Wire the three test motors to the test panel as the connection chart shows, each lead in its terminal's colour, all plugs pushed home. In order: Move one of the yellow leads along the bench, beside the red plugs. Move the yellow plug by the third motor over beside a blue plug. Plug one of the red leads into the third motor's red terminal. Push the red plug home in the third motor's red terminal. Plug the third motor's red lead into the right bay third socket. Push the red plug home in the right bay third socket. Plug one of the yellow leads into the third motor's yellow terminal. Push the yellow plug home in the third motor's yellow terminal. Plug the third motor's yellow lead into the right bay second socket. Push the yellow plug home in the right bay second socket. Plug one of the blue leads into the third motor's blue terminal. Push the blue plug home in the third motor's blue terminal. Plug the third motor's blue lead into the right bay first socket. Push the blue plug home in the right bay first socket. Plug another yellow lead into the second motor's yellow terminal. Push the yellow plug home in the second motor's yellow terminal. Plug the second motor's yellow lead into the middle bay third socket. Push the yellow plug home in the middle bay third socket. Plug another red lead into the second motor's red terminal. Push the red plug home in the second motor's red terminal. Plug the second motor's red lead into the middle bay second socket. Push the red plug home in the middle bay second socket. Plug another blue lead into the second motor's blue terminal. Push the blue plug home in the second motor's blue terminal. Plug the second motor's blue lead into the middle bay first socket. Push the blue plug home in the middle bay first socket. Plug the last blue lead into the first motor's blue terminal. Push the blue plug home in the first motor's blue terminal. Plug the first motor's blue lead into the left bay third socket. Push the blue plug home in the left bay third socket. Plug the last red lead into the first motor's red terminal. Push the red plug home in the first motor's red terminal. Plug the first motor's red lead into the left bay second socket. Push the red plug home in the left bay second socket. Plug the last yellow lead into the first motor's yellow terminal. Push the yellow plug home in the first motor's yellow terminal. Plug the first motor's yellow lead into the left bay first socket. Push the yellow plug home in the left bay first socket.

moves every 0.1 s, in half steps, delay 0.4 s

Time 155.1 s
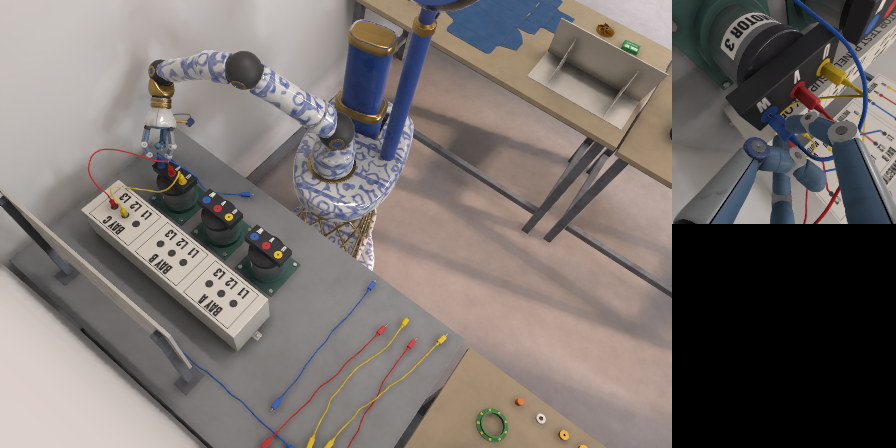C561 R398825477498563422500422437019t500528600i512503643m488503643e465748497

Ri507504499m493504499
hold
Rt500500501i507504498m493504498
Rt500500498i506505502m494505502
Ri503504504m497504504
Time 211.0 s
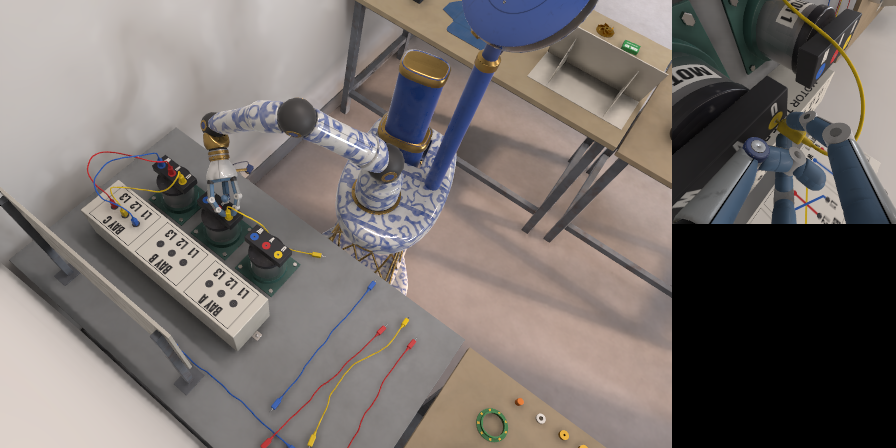C561 R453828436520552417500415447020t500528601i514504648m489506646e501749461

Rt500501502i500503500m498501501
Rt500501502i498502500
Ri498501500
hold
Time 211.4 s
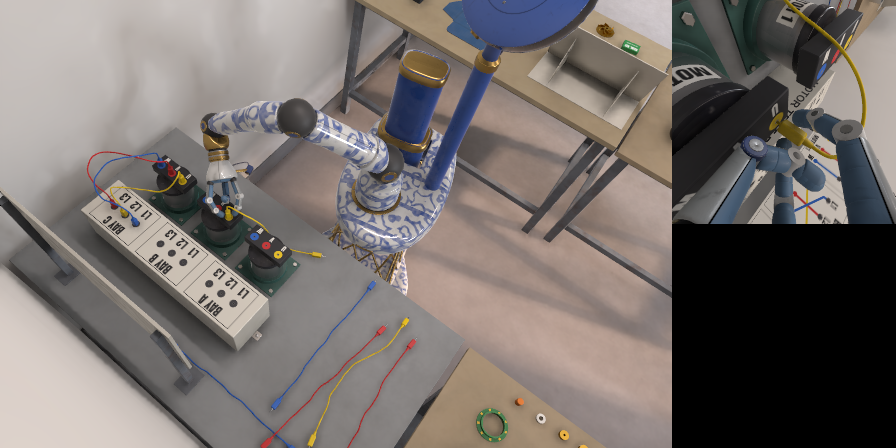C561 R453828436520552417500415447030t500527600i521508647m482510645e501749461

hold
R500492498507500505500
R502484498512498510500
R503478497517498513500
R502478498518498515500
R499478496517500513500
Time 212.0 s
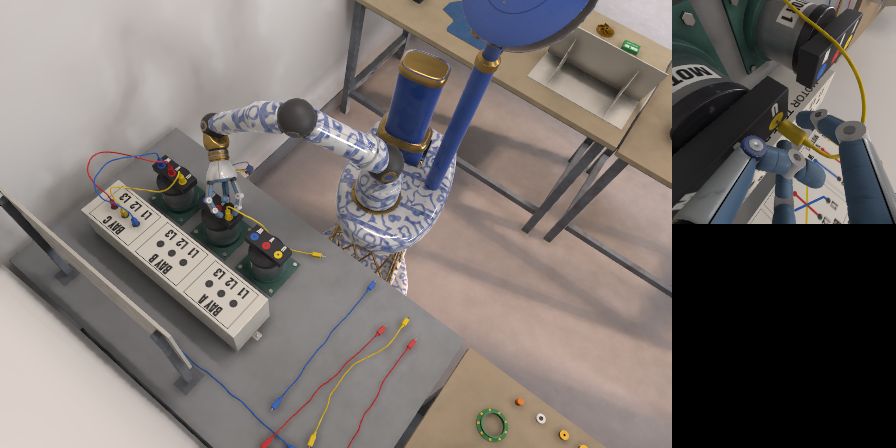C561 R453828436520552417500415447034t500529603i520511647m480511646e501749461

R501482496515500511500
R502488498
hold
hold
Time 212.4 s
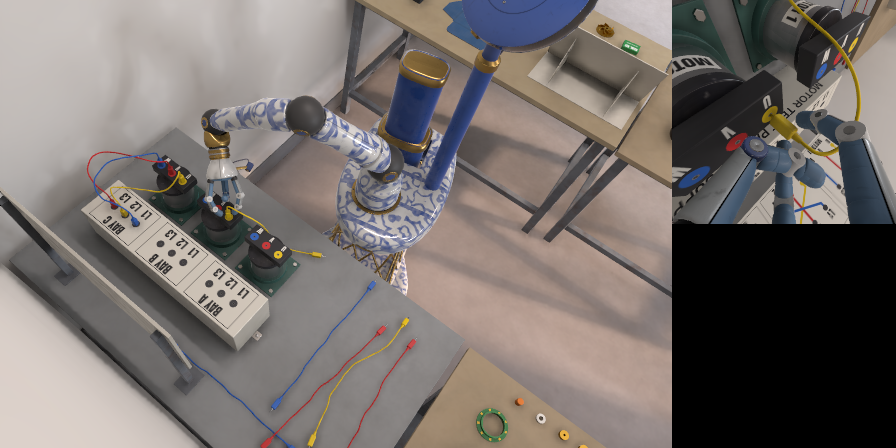C561 R453825435516562423508422438033t500529603i520511647m480511646e507743458

hold
hold
hold
hold
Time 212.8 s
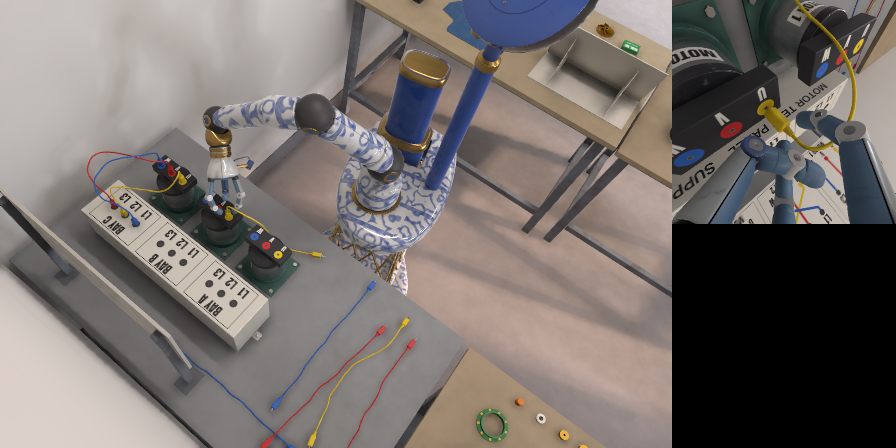C561 R453822435513568428511426433033t500529603i520511647m480511646e511739456

R502500498502500500500
hold
R500500500
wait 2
Ri491495499m509495499
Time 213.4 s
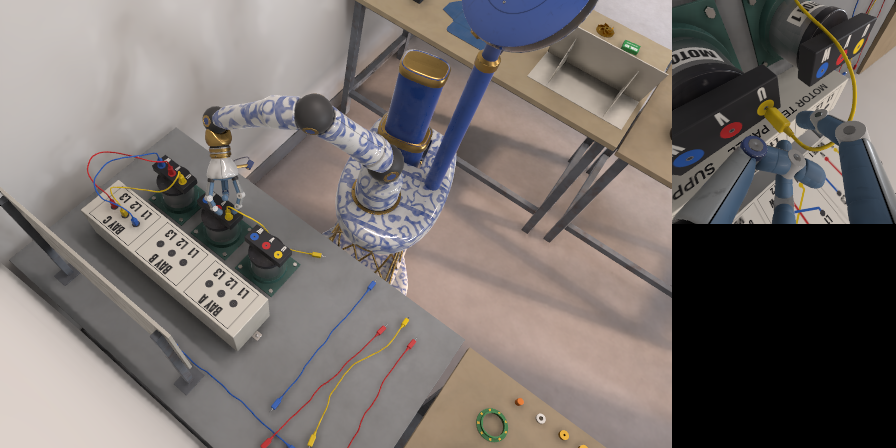C561 R453822435513568428511427433033t500529603i520511647m480511646e511739456

Ri485492493m515492493
Ri485492492m515492492
Ri485492491m514492491
Ri486493490m514493490
hold
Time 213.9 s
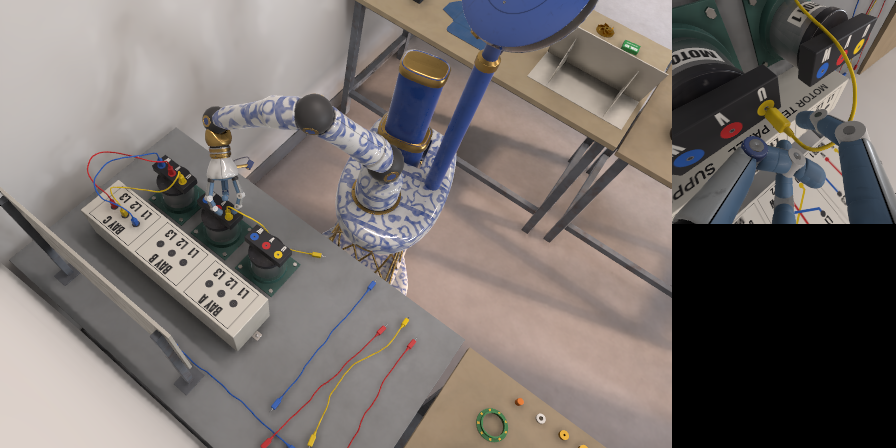C561 R453822435513568428511427433028t500529603i517509647m484509646e511739456

hold
Ri485495491
hold
hold
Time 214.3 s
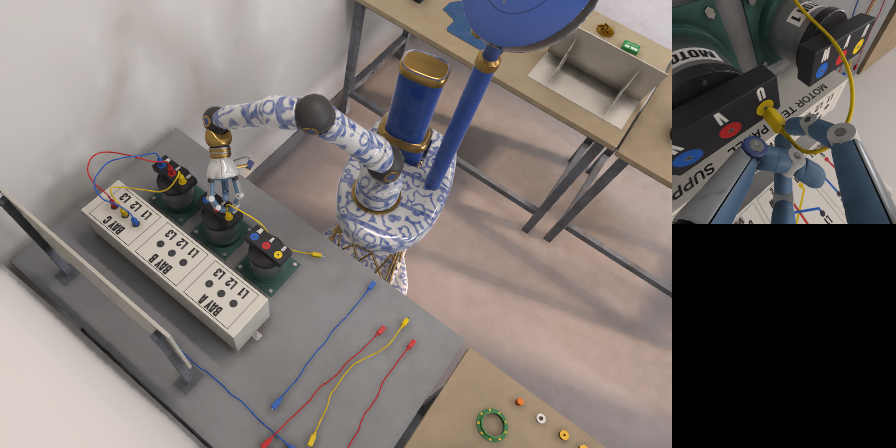C561 R453822435513568428511427433017t500529603i510504643m491504642e511739456

R500508498
R501514494
R501522496
R500530500e488512490
R497530503t500499498
R498524498
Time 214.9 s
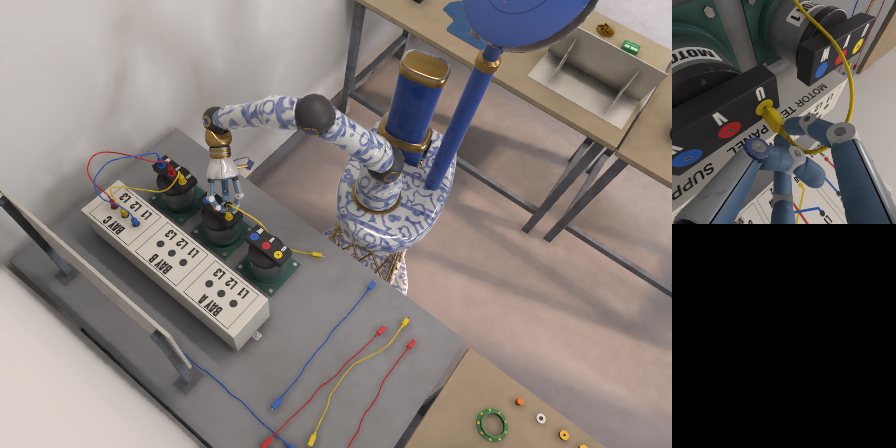C561 R453822434513568428511427433016t500528603i510503642m491503641e511739456

R500522498t500500499
R502522502
R502512500t500500501
R501500494
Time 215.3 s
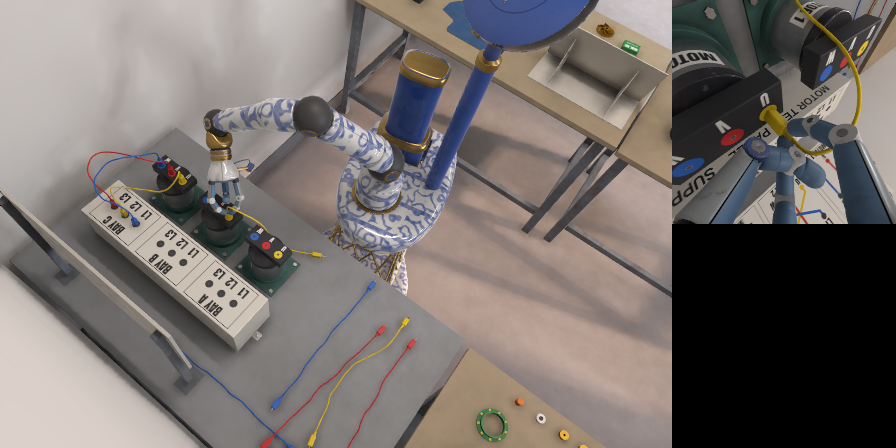C561 R453825434513568427512426433019t500528602i510508643m491507641e510740455

R498492492
R499488494t500500498
Ri485496492m514496492
Ri484498492m513499493
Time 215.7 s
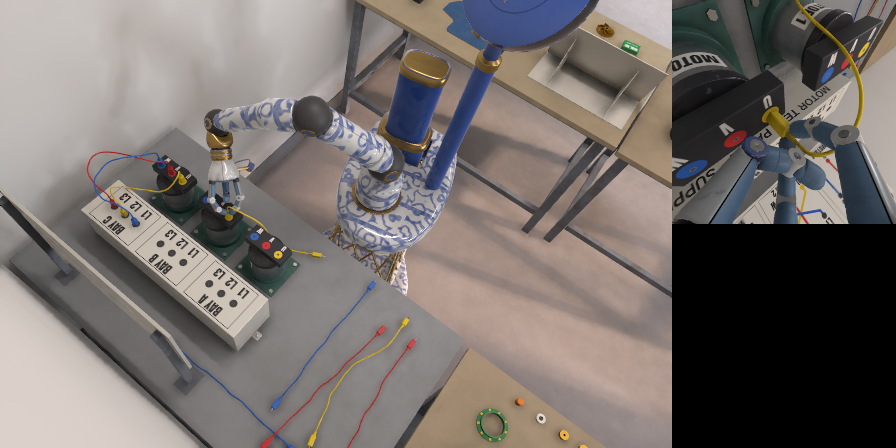C561 R454825435513567427511426434020t500528601i509509642m490509642e510740455

hold
Rm513500493
Rt500500501i504503500m494504502
Rt500500502i507504499m493504499
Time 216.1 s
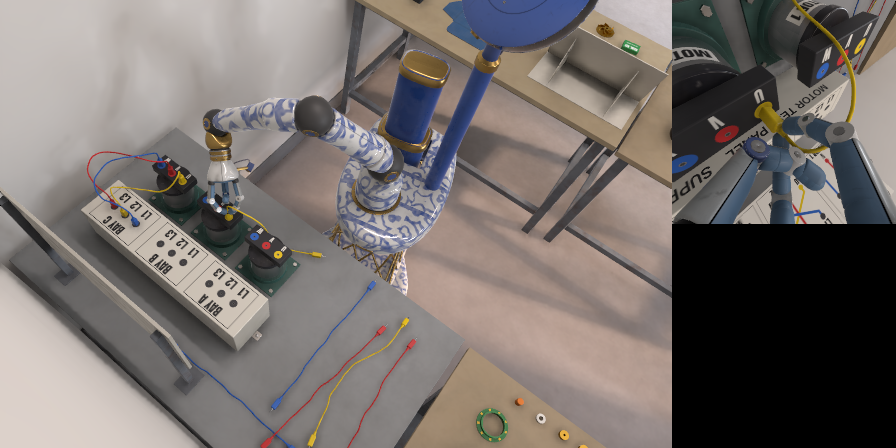C561 R454823433513568428511427433014t500528600i509502642m492501640e511739455

hold
R500498500t500500502i507504499m493504499
Ri509507503m490507504
Rt500500499i506506505m495505505
Rt500500498i502503504m499503504
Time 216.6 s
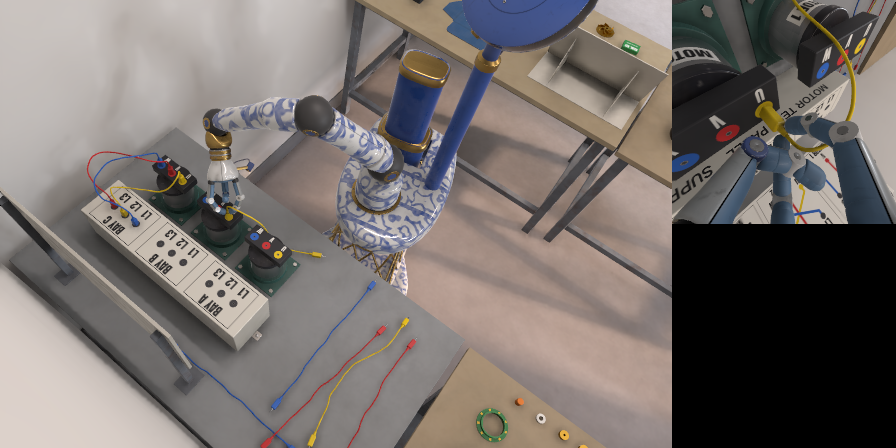C561 R453823434513568428511427433020t500528601i513504641m488504640e511739455

Ri500501503m501501503
Rm501501503
Ri499500501m500501502
hold
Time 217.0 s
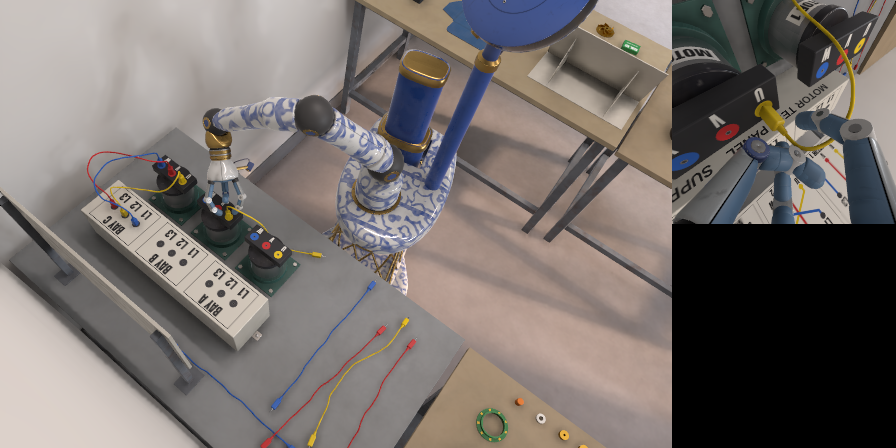C561 R453823433513568428511427433034t500528601i521511645m480510644e511739455

Rt500500501
Rt500500502
R499498504
R496484519
R494468538502500502500
R493446551509500502500
R497432552517504502500
